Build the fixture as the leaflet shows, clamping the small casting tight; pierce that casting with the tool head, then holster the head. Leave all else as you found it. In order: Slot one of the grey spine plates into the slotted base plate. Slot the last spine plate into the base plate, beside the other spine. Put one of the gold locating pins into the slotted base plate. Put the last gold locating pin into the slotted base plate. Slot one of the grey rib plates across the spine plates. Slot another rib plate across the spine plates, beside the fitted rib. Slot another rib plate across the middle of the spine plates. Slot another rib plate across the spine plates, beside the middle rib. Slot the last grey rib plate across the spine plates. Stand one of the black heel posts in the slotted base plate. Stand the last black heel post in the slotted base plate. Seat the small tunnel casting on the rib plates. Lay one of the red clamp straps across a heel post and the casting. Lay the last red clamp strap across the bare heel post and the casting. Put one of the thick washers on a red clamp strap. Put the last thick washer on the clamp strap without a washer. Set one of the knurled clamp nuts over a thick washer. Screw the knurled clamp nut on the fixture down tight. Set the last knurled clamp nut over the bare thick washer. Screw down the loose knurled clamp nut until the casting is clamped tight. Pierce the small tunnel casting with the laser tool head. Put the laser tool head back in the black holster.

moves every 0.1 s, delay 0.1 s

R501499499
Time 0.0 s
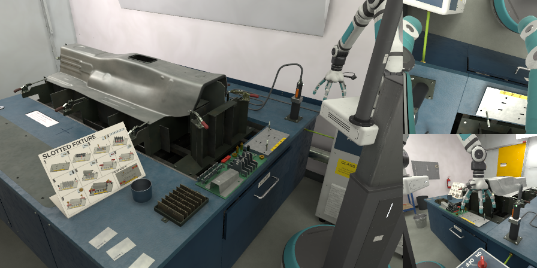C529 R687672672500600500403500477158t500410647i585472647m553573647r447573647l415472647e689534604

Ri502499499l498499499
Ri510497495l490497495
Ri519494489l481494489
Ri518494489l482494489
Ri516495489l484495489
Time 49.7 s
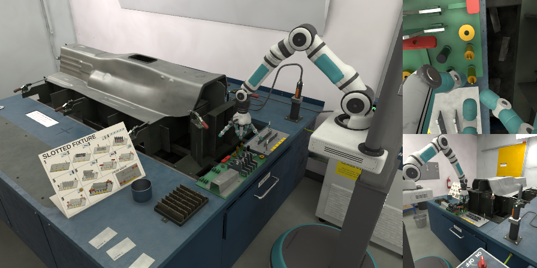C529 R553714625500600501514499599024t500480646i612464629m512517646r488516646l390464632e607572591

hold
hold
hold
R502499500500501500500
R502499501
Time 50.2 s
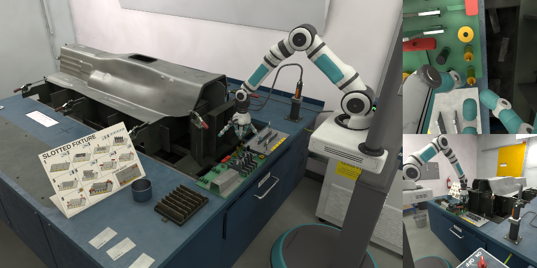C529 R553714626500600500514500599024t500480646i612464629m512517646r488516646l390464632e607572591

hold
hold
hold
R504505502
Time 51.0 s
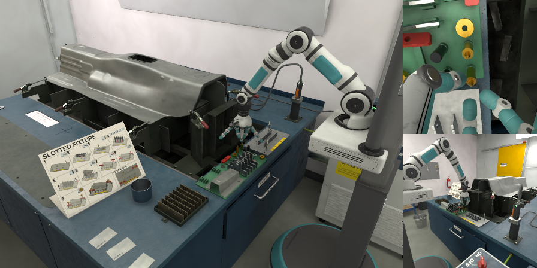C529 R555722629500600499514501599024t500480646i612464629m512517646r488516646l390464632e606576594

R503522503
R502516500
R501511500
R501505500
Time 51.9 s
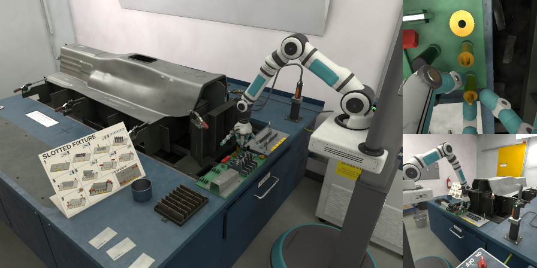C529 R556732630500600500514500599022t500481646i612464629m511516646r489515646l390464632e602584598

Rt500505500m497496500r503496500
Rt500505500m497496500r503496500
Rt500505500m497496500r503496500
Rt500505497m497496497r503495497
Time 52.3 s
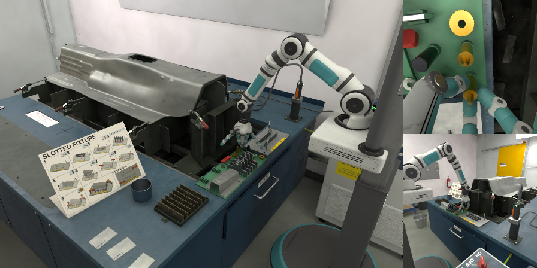C529 R556732630500600500514500599013t500486647i612464629m509512647r491512648l390464632e602584598

Rt500517488i498500502m490487490r510486489l500500499
Rt500527479i496501504m485480482r515479481l503501502
Rt500529476i494502505m484478480r517478479l505502504
Rt500528477i494502505r516478480l504501503
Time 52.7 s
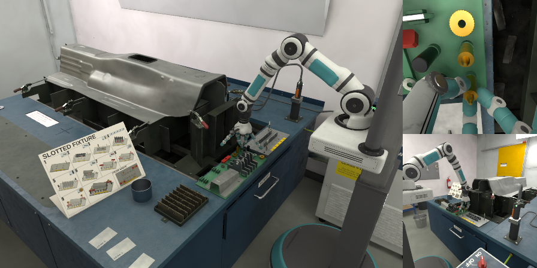C529 R556732630500600500514500599010t500488646i610464631m508511646r492510646l395466636e602584598

Rt500528478i494502505m484479481l502501502
Ri494502505l501500501
Rt500527479i494502504
Ri494502504
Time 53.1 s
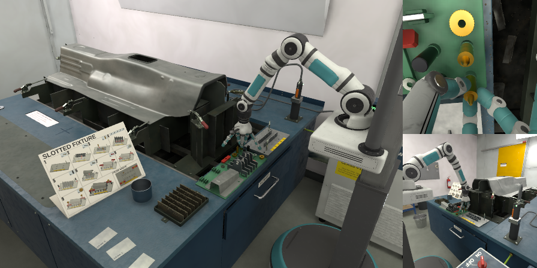C529 R556732630500600500514500599009t500488645i603466637m508511646r493510646l399467640e602584598

R501496500i494502504
R501491500i493502504
R502484500i493502504
R502476500i493502504
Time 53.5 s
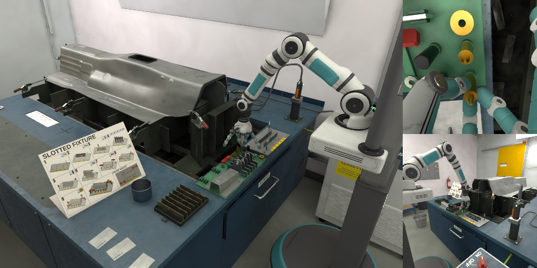C529 R556729630500600500514500599009t500488645i595469642m508511646r493510646l400467640e603583598

R503470501
R506467505
R514473513500503500500
R526485524500508500500
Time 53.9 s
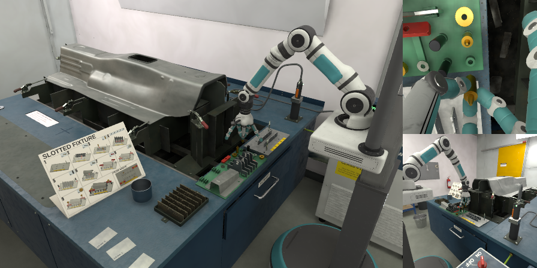C529 R559716633500600500516500599009t500488645i590471645m508511646r493510646l400467640e610573595

R535495532500511500500
R540499537500512500500
R539503536500512500500
R534506532500511500500
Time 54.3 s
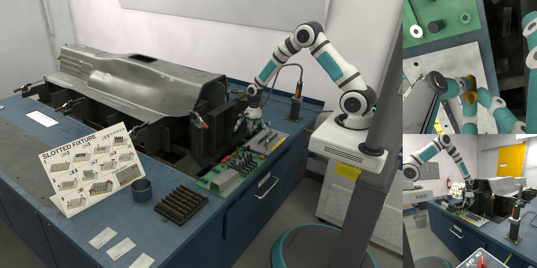C529 R573715646499600500531501595009t500488645i589471645m508511646r493510646l400467640e616571601

R525514523500508500500
R514524513
R506528504
R502521501
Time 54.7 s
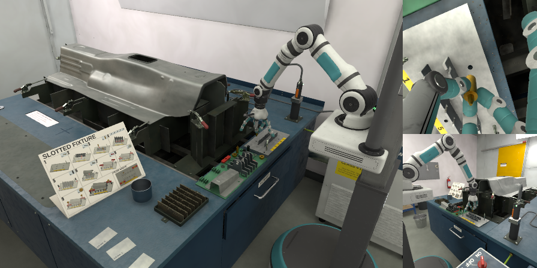C529 R582723654499600499539501592009t500488645i589471645m508511646r493510646l400467640e620576609

R501512500
hold
hold
hold
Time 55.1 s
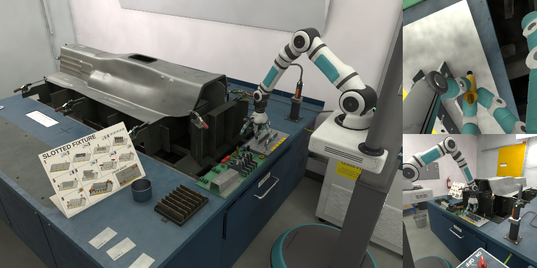C529 R582728654499600499539501592009t500488645i589471645m508511646r493510646l400467640e618580611

hold
hold
R500499499
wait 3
R501503499501500499500
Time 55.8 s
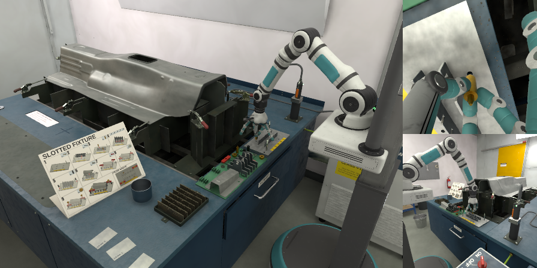C529 R582728654499600500539501592009t500488645i589471645m508511646r493510646l400467640e618580611

R501507499502500499500
R501508499
R502506500
hold
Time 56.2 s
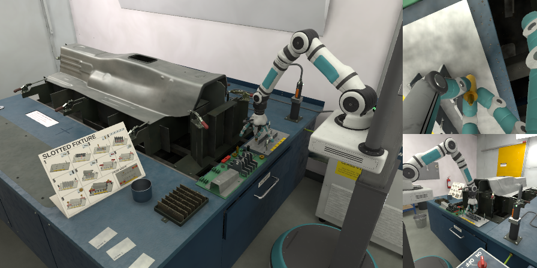C529 R582731654501600501539499592009t500488645i589471645m508511646r493510646l400467640e616582612

R501500500
hold
hold
R501501499t500526480m483479480r517478480
R501503499
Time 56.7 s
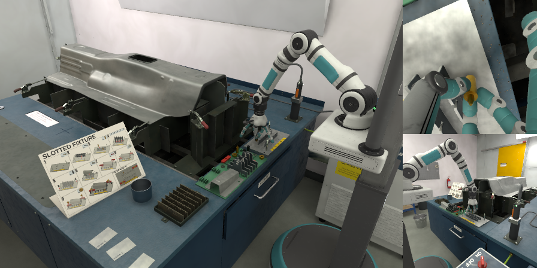C529 R582732654500600501539499592009t500488645i589471645m508511646r493510646l400467640e616582612

R500504500
R500503500
R501502500
hold
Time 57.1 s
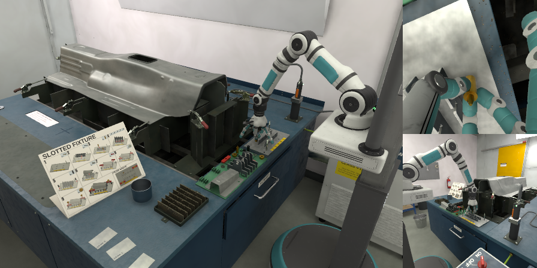C529 R582733654500600501539499592009t500488645i589471645m508511646r493510646l400467640e616583612

hold
R501501499
R501500499t500521486m487483487r513483486
Rt500507496m495494496r505494496
Rt500499500m500500499r499500500
Rm500500499
Rm500500499r500500499
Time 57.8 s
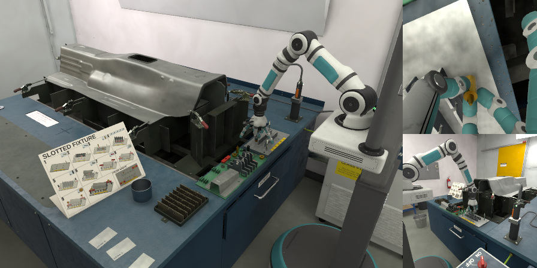C529 R582733654500600501539499592012t500487646i589471645m509512646r492511646l400467640e616583612

Rt500500499m500501500r500500499
Rt500497499m501502500r499502499
R501499500t500495500m502503500r498504500
Rt500496500
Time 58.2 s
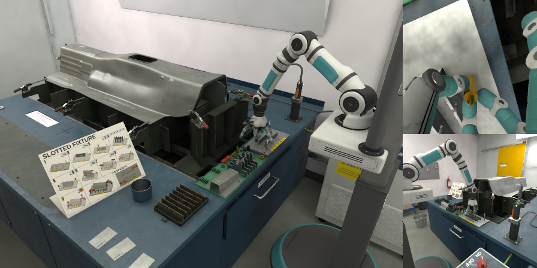C529 R582733654500600501539499592016t500484645i589471645m510514646r491513646l400467640e616584612

Ri507498496l496499497
Rt500499501i513496492l492497494
Rt500499501i516495490m501501501r499501500
Rt500499501i513496491l495499496
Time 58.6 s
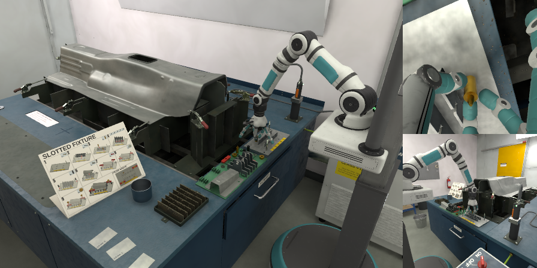C529 R582733654500600501539499592022t500481646i595469642m511516646r489516646l398467639e616583612

Ri511497492l496499497
Rt500499500i507498494l496499497
R501498500
R501494500i502499498l496499496
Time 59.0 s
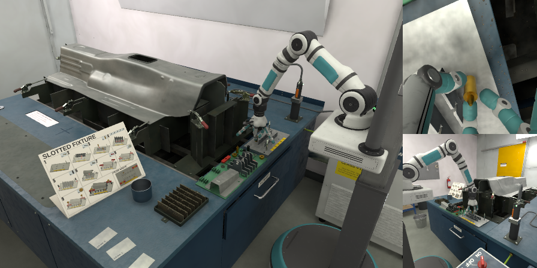C529 R582733654500600501539499592024t500480646i611464631m512516647r488516646l393465634e616583612

R501488499l495498495
R501480499i501500499
R500473499i501500499
R497468496l499500499
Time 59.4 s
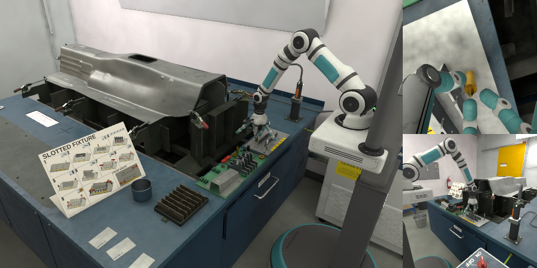C529 R582727654500600501539499592025t500480646i612464630m512516647r488516646l388463630e618578609

R492468491
R481477480
R470488470
R463495463
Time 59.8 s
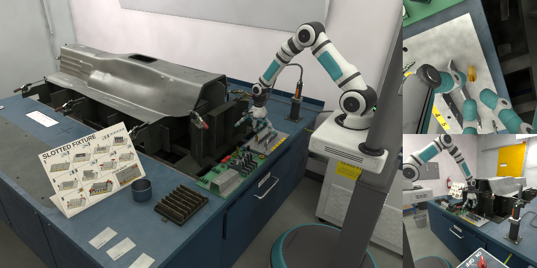C529 R576716648500600501539499592025t500480646i613464629m512516647r488516646l387464629e617571602

R460497461
R459498460
R460498460499501501500
R464498463
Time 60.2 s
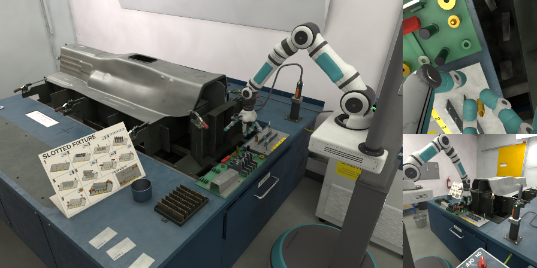C529 R558715631501600502539498592025t500480646i613463629m512516647r488516646l387464629e608572592

R469497468499500501500
R478498477
R487499486
R495499494
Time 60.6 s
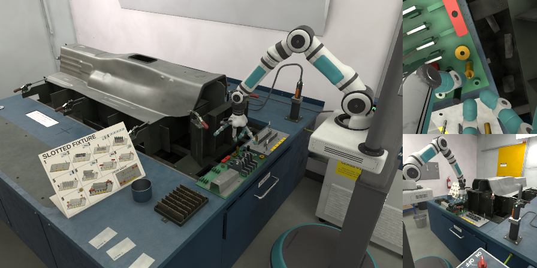C529 R545715619500600501540499592025t500480646i613463629m512516647r488516646l387464629e603574587

hold
hold
hold
hold
R505505503
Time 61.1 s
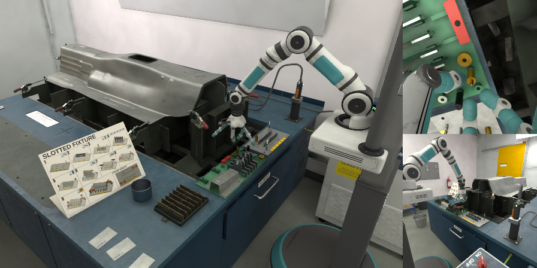C529 R545714618500600501540499592025t500480646i613463629m512516647r488516646l387464629e603574587

R508513505
R512522508499499500500
R514527509
R510527507
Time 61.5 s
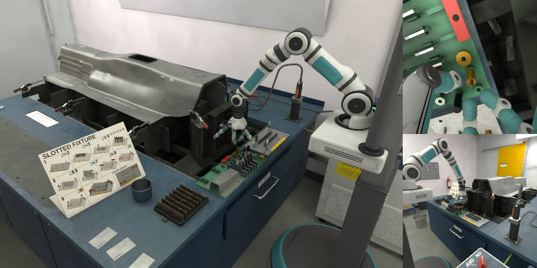C529 R547720620500600500539500592025t500480646i613463629m512516647r488516646l387464629e602577589

R504523502
R502516500
R502510500
R502505500
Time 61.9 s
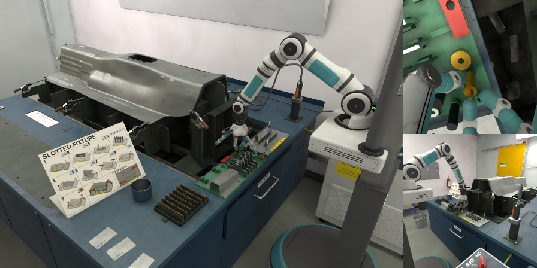C529 R549730621500600500539500592025t500480646i613463629m512516647r488516646l387464629e599583592

hold
hold
Rt500501500m499499500r500499500
Rt500504500m497496500r502497500
Rt500504500
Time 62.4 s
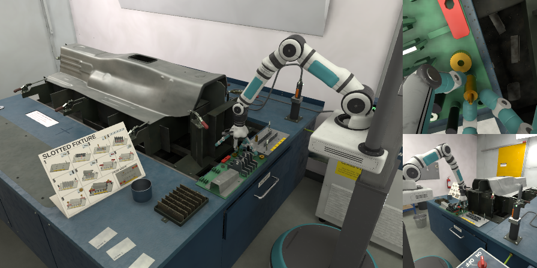C529 R550732621500600500539500592024t500480646i613463629m512516647r488516646l387464629e599584593

Rt500505500m497496500r503497500
Rt500504500m497495499r503496500
Rt500504500m497495499
Rt500499500m500499499r503496500
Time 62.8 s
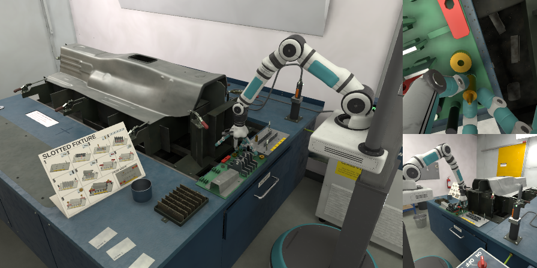C529 R550732621500600500539500592013t500485647i613463629m509512647r491512647l387464629e599584593

R501499500t500506497i499500501m496495497r503496498l500500501
Rt500518488i495501504m490487490r509488490l504501504
Rt500528480i494502505m485480483r514481483l506502505
Rt500522485i494502505m488484487r511485487l508502507
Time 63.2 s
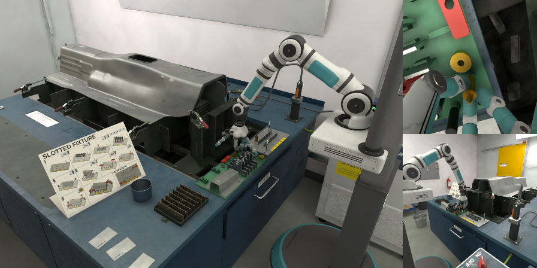C529 R550732621500600500539500592010t500487646i610464631m508510646r493511646l389464631e599584593

Rt500521486i494502505l507502506
Ri494502505l505502503
Ri494502504l504501503
Ri494502504l503501502
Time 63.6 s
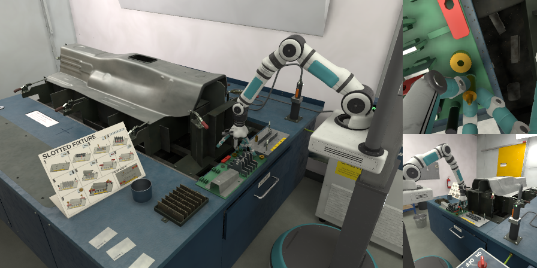C529 R550732621500600500539500592010t500487646i602467638m508510646r493511646l399467639e599584593

R501498500i494502504l505502503
R501493500i493502504l502501502
R501488500i493502504l503501502
R501480500i494502503l503501501
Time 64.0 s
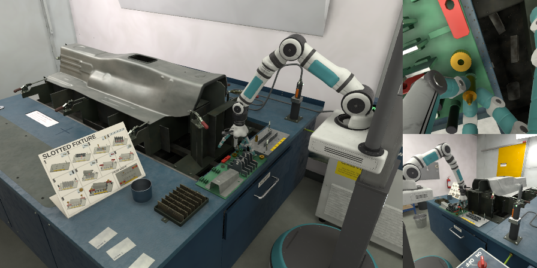C529 R549729621500600500539500592010t500487646i594469642m508510646r493511646l402468641e600582592

R502473501i495502503l501500501
R505468503500501500500t500523484m487482486r512482486l501500501
R511469506t500526481m486480483r514480484l502501501
R523479513500505500500t500528478m484478481r515479481l498499498
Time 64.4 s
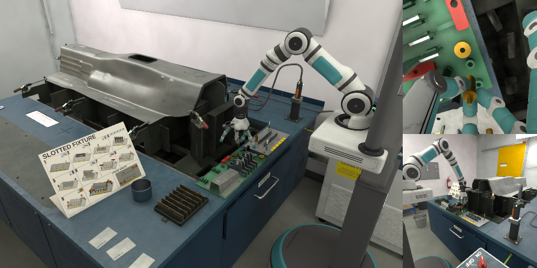C529 R551719622500600500540500592010t500487646i590471645m507510646r493511646l404469642e603576590

R536492520500509500500l497499498
R546501525500510500500l501500500
R550504527500511500500r515478481l503501501
R551504528500511499500
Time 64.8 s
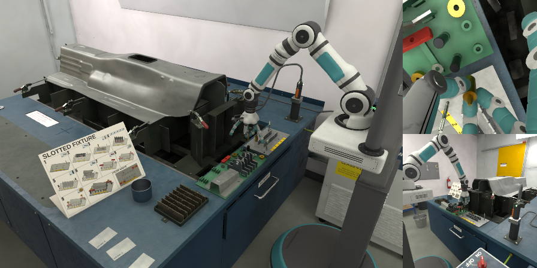C529 R567716631500600500551500586009t500488645i589471645m507510646r493511645l404469642e612570594

R551504528500511499500m485477481l503501501
R551505528500511500500l505502502
R551505528500511500500
R550505528500511499500
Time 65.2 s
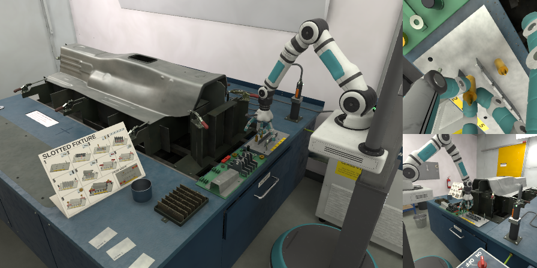C529 R591719645500600499566501575009t500488645i589471645m507510646r493511645l410471644e624568604

R550505528501511499500
R549505527501511499500
R546505524500510500500
R534508518500508500500
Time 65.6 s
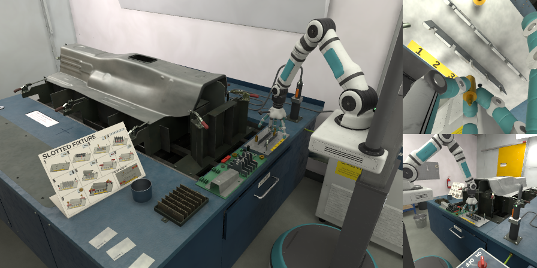C529 R609721655500600499576500565009t500488645i589471645m507510646r493511645l411471645e632569611

R521512511501505499500
R509514505
R503513501
R500508500
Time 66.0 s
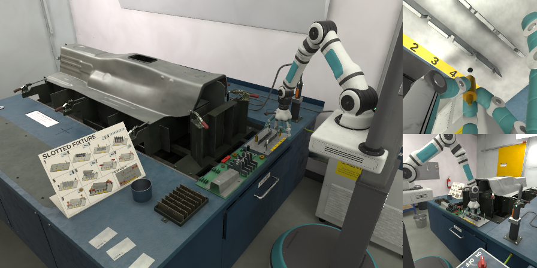C529 R617727660500600500580500560009t500488645i589471645m507510646r493511645l411471645e636574617

hold
hold
hold
R501503498500500501500
R501506498
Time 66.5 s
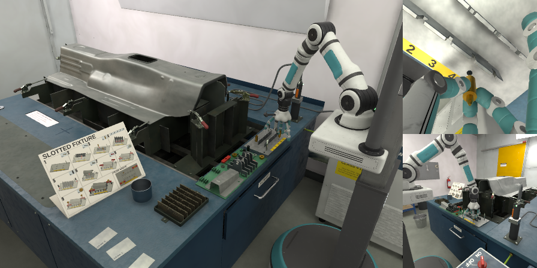C529 R617728660501600500580500560009t500488645i589471645m507510646r493511645l411471645e636574618

R501507499501500501500
R500506500501500501500
hold
hold
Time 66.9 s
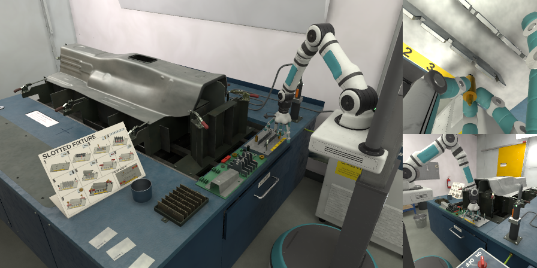C529 R617732659499600500580501560009t500488645i589471645m507510646r493511645l411471645e636577619

hold
R501501499
R501503499
R500504500
